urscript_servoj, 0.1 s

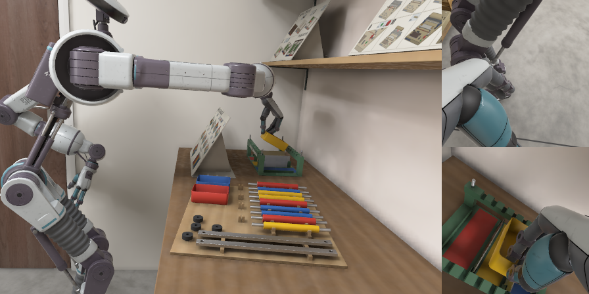R joints 114 18 -90 70 70 -84 74, 879 6 993, -29 10 -95, 89 -33 -31, 0, tips 22 49 153, 34 66 155, 10 67 154. L joints -34 35 8 128 49 -87 -62, -4 355 619, -53 33 -78, -1 92 40, 119, tips 21 14 152, 30 -130 154, 6 -130 154. Torso joints 456. Base. Camera -14 -1360 1280, 42 88 -23, 91 -42 6
servoj([1.9936, 0.3132, -1.5697, 1.2251, 1.2289, -1.4627, 1.2830]) # right
rq_move(255) # right
set_thumb([0.022, 0.049, 0.153]) # right
set_index([0.034, 0.066, 0.155]) # right
set_middle([0.010, 0.067, 0.154]) # right
servoj([-0.6000, 0.6132, 0.1368, 2.2309, 0.8632, -1.5164, -1.0765]) # left
rq_move(0) # left
set_thumb([0.021, 0.014, 0.152]) # left
set_index([0.030, -0.130, 0.154]) # left
set_middle([0.006, -0.130, 0.154]) # left
set_torso([0.456])
set_base([0.000, 0.000, 0.0000])

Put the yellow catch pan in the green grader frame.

servoj([1.9760, 0.3118, -1.5797, 1.2212, 1.2167, -1.4432, 1.2881]) # right
set_thumb([0.025, 0.077, 0.140]) # right
set_index([0.030, 0.051, 0.149]) # right
set_middle([0.008, 0.052, 0.147]) # right
servoj([-0.5995, 0.6136, 0.1375, 2.2325, 0.8636, -1.5175, -1.0755]) # left
set_base([0.000, 0.000, -0.0001])
